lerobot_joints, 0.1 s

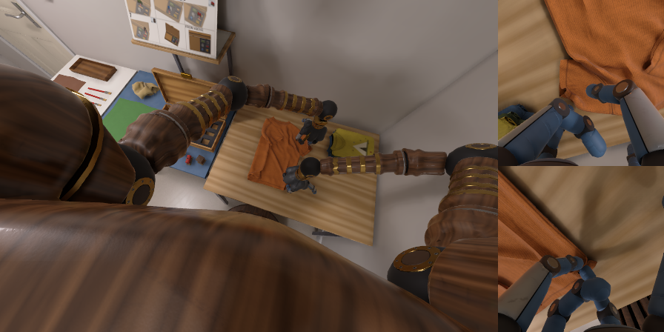R joints 41 73 -139 121 44 -57 -78, 388 -123 29, 0 8 -100, -100 2 0, 1, tips 0 -8 178, 140 0 161, -2 12 179, 26 0 113. L joints 1 64 -98 67 67 -72 1, 652 -155 73, 2 -1 -100, -33 94 -2, 36, tips 0 25 179, -26 0 114, 0 -31 181, -141 0 161. Torso joints 494. Base. Head 18 69. Camera 91 15 932, 34 11 -93, 31 -95 0
{"right_j1.pos": 40.6, "right_j2.pos": 73.5, "right_j3.pos": -139.3, "right_j4.pos": 121.3, "right_j5.pos": 44.2, "right_j6.pos": -57.4, "right_j7.pos": -78.4, "right_grip.pos": 0, "right_thumb_x.pos": 0.0, "right_thumb_y.pos": -8.4, "right_thumb_z.pos": 178.0, "right_index_x.pos": 140.2, "right_index_y.pos": 0.0, "right_index_z.pos": 160.8, "right_middle_x.pos": -1.6, "right_middle_y.pos": 11.7, "right_middle_z.pos": 179.0, "right_ring_x.pos": 25.8, "right_ring_y.pos": 0.0, "right_ring_z.pos": 113.3, "left_j1.pos": 1.1, "left_j2.pos": 64.2, "left_j3.pos": -98.3, "left_j4.pos": 67.4, "left_j5.pos": 67.2, "left_j6.pos": -72.3, "left_j7.pos": 1.3, "left_grip.pos": 19, "left_thumb_x.pos": 0.0, "left_thumb_y.pos": 24.8, "left_thumb_z.pos": 179.2, "left_index_x.pos": -26.2, "left_index_y.pos": 0.0, "left_index_z.pos": 113.9, "left_middle_x.pos": 0.2, "left_middle_y.pos": -31.2, "left_middle_z.pos": 180.8, "left_ring_x.pos": -140.6, "left_ring_y.pos": 0.0, "left_ring_z.pos": 160.6, "t1.pos": 493.8, "forward.pos": 0.0, "left.pos": 0.0, "turn_left.pos": 0.0, "pan.pos": 18.0, "tilt.pos": 68.7}

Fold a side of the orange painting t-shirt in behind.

{"right_j1.pos": 40.7, "right_j2.pos": 73.6, "right_j3.pos": -139.4, "right_j4.pos": 121.1, "right_j5.pos": 44.3, "right_j6.pos": -57.1, "right_j7.pos": -78.6, "right_grip.pos": 0, "right_thumb_x.pos": 0.0, "right_thumb_y.pos": -3.0, "right_thumb_z.pos": 174.7, "right_index_x.pos": 139.9, "right_index_y.pos": 0.0, "right_index_z.pos": 160.9, "right_middle_x.pos": -0.5, "right_middle_y.pos": 4.8, "right_middle_z.pos": 175.4, "right_ring_x.pos": 25.8, "right_ring_y.pos": 0.0, "right_ring_z.pos": 114.1, "left_j1.pos": 1.0, "left_j2.pos": 64.1, "left_j3.pos": -98.8, "left_j4.pos": 67.7, "left_j5.pos": 66.9, "left_j6.pos": -71.4, "left_j7.pos": -4.1, "left_grip.pos": 15, "left_thumb_x.pos": 0.0, "left_thumb_y.pos": 25.2, "left_thumb_z.pos": 179.3, "left_index_x.pos": -26.2, "left_index_y.pos": 0.0, "left_index_z.pos": 113.6, "left_middle_x.pos": 0.2, "left_middle_y.pos": -24.9, "left_middle_z.pos": 179.1, "left_ring_x.pos": -140.5, "left_ring_y.pos": 0.0, "left_ring_z.pos": 160.7, "t1.pos": 493.8, "forward.pos": -0.1, "left.pos": 0.1, "turn_left.pos": 0.0, "pan.pos": 18.0, "tilt.pos": 68.6}
